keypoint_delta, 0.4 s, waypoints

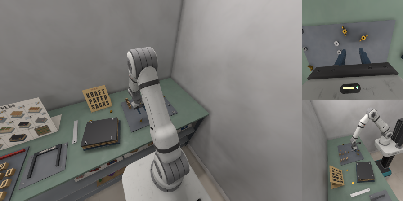R -76 682 545, 21 98 -4, -86 17 -47, 42. Base. Camera 1644, 0 71 70, 100 0 0

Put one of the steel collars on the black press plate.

R584540577460515466446494501 B500500500
